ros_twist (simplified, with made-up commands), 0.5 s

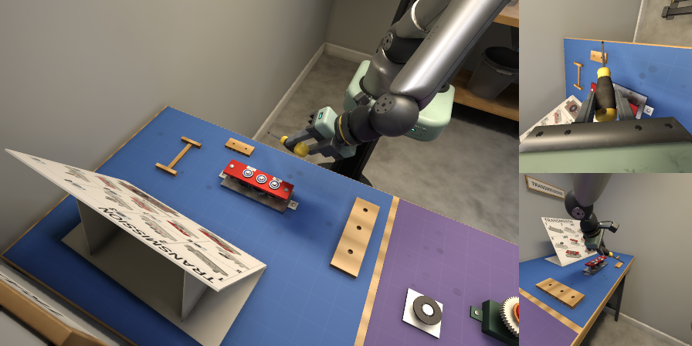R 512 -131 1002, 1 -70 -72, -21 70 -68, 32. Camera 977 -17 1496, -56 -25 -79, -45 89 5

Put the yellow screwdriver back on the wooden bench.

twist: {linear: {x: -0.041, y: 0.084, z: -0.077}, angular: {x: -0.14, y: 0.80, z: 0.88}}
gripper: {position: 0.023}
